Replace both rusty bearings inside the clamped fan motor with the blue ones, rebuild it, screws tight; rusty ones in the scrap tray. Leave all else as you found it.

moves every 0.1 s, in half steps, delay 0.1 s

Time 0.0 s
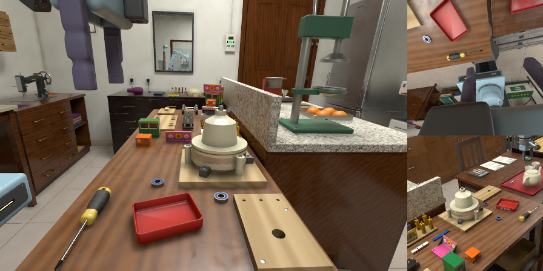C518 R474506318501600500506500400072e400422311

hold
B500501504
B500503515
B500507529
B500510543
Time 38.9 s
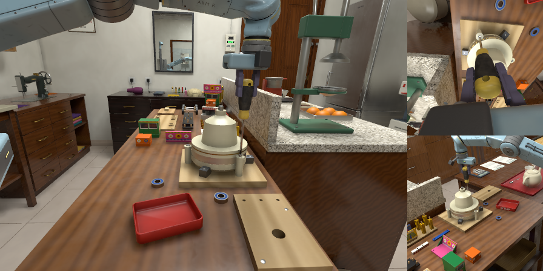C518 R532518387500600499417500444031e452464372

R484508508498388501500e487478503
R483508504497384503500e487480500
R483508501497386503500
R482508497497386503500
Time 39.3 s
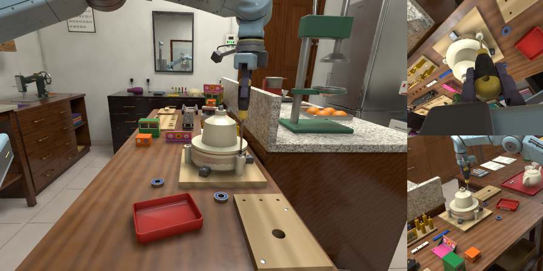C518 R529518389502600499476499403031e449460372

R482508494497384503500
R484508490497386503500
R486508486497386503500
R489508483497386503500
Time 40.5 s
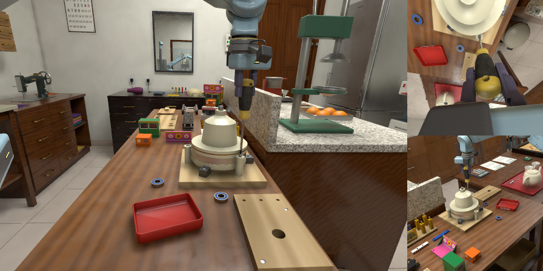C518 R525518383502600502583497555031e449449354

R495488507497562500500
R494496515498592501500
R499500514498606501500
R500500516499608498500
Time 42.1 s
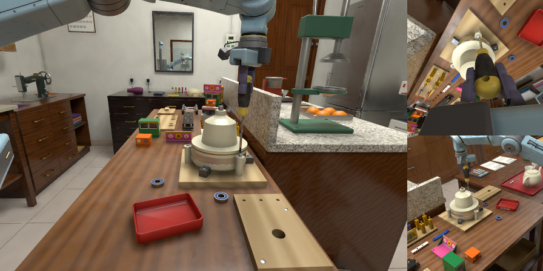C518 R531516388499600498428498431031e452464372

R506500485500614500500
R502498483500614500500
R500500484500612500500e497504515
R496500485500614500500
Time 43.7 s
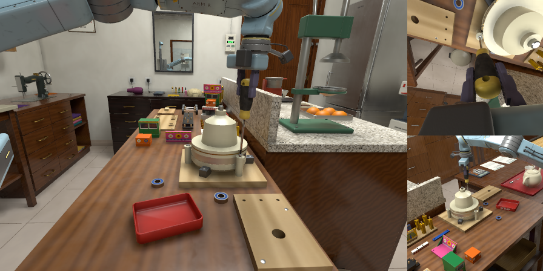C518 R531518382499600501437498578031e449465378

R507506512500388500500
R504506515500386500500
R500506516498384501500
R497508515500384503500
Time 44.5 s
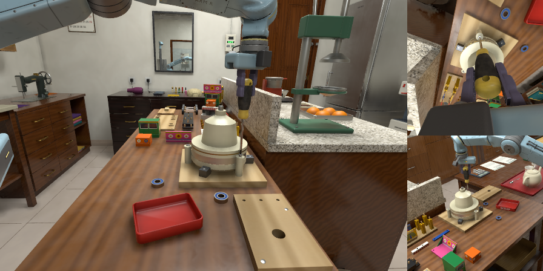C518 R531518388501600499438500422031e451462372

R483508504497386503500
R482508500497386503500
R482508497498386504500
R484508493498386504500e494480487
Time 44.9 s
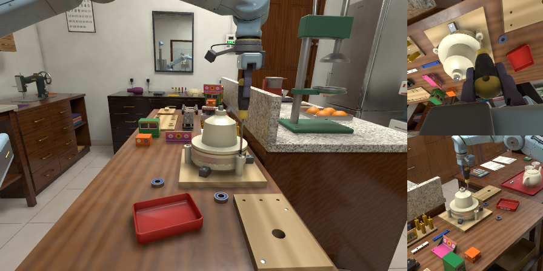C518 R528518389502600500518500402031e448456369

R484508490497386503500
R484508487496386501500
R489508483497390503500
R490508482497390503500
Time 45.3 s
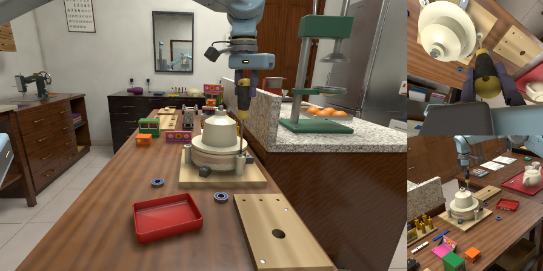C518 R525518388502600500580498440031e447451366

R495508481497392503500
R498508481496390501500
R500508482498394501500
R503508482498394501500
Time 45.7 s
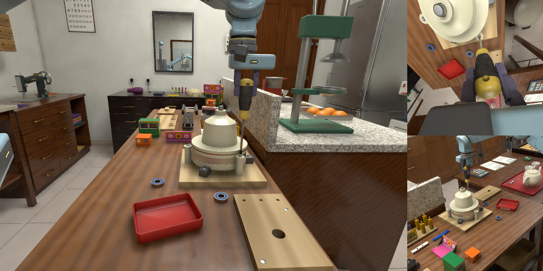C518 R524518384502600502597498525031e448449357

R507508484498396501500
R510508487498396501500
R510504490498408501500
R505496493498446501500
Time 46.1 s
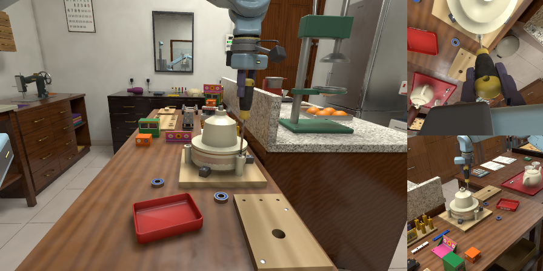C518 R526518382501600502555498584031e451451352

R500488497
R499486498
hold
hold
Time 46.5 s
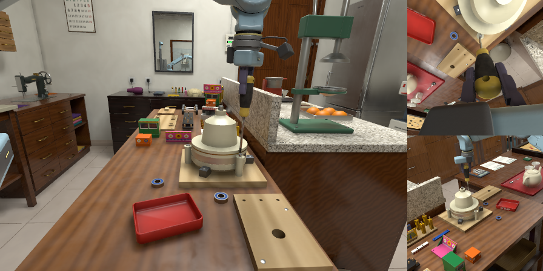C518 R526516382500600501548499588031e451451352

hold
R500488500
R497478500500506500500
R480474498500538500500
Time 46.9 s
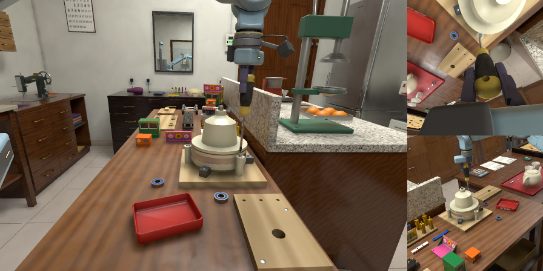C518 R526514382500600501549499587031e451451352

R462474498500574500500
R455476498498594501500
R458482503498596501500
R462488507498600501500
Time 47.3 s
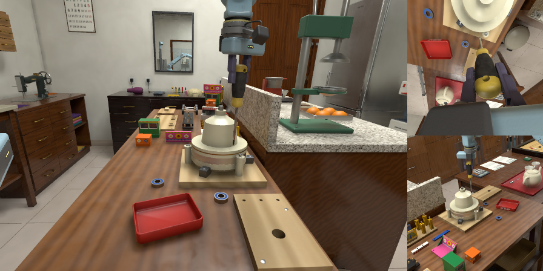C518 R519509381500600501587499549031e445442353

R463490512498602501500
R469490512500602503500
R473492514500602503500
R476494515498602501500
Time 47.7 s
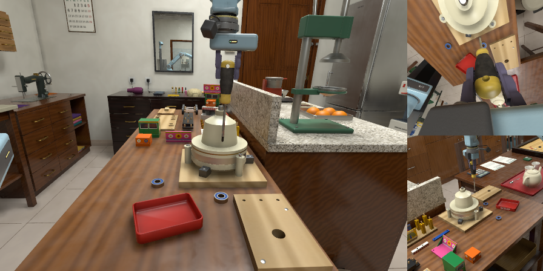C518 R511507384500600501594501467031e436435359

R477494516498606501500
R480496516498608501500
R484496515498608501500
R484498515498608501500e477500542
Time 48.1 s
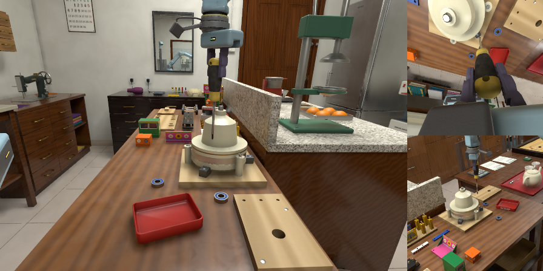C518 R506506387500600501542501409031e431433365

R486500514498610501500
R487500516498612501500
R487502513500612503500
R486504514500614503500
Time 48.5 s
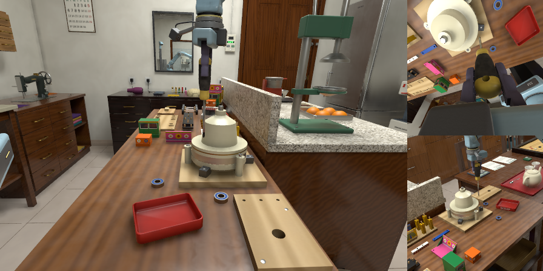C518 R503506391500600501461501408031e426433374

R486506514498612501500
R484506513498610501500
R484508513500612503500
R483508514500612503500
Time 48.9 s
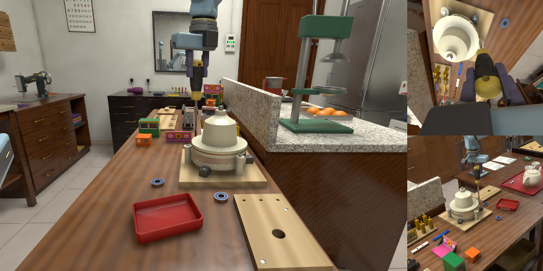C518 R500508393500600501409500457031e423435380

R483512517497612503500
R478514520497614503500e473528558
R478516523498610501500
R479520528498602501500
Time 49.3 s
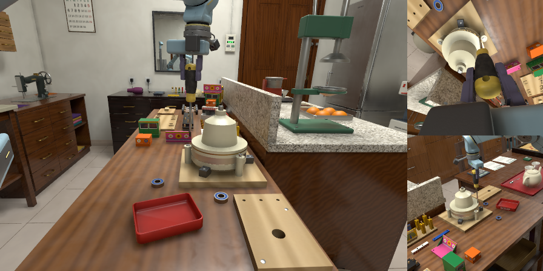C518 R496510397499600501408498539031e418439391

R482524525498588501500
R490526516500548500500
R497522505500516500500
R500512497
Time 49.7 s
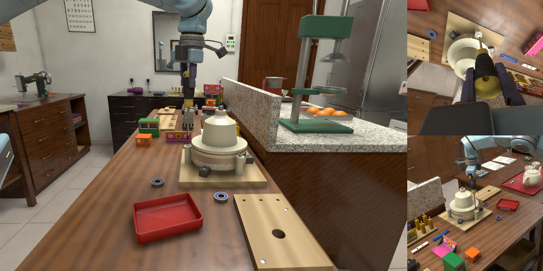C518 R493516402499600501439498579031e414445401

hold
R500500500
hold
R500502500
R502512499
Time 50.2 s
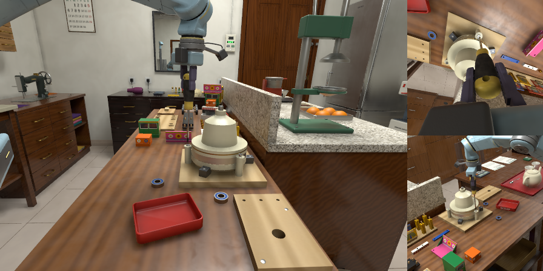C518 R493517401498600501439498580031e414446401

R502522499
R502516499
R500508500
hold
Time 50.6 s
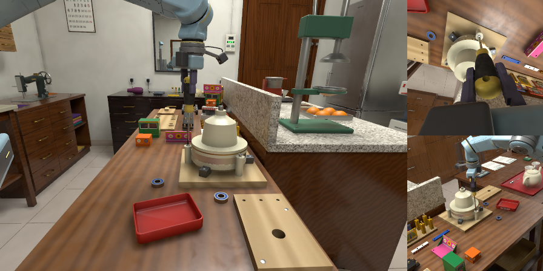C518 R493519401499600501439498579031e415447402

hold
R505508506500452500500
R510508510500402500500
R509508514500380500500
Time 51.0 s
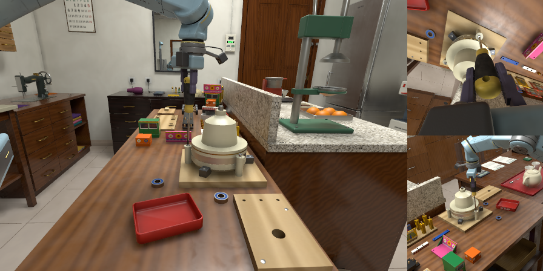C518 R494519402498600501430498571031e416447401

R505508516500380500500
R501508517500380500500
R498508517500380500500
R494508515500380500500
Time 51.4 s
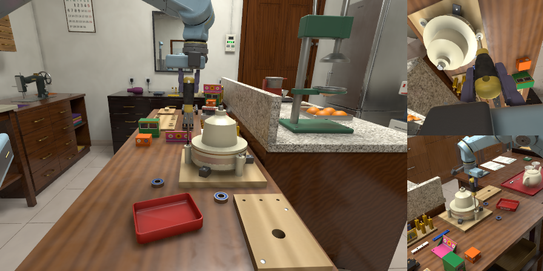C518 R495519405498600500402498479031e420440391

R490508513498380501500
R488510510498378501500
R485510507498378501500e503484475
R483510504498380501500e503484475
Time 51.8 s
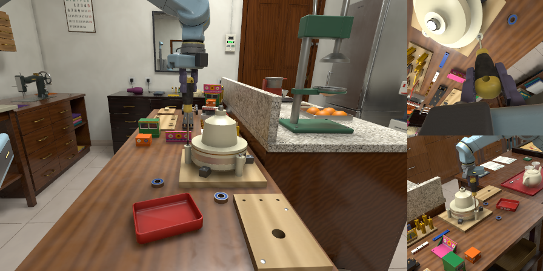C518 R493519408500600499454499411031e421436385

R482510500498378501500e505482468
R482510494498378501500e507480464
R484510490498378501500e508482462
R487510487498378501500
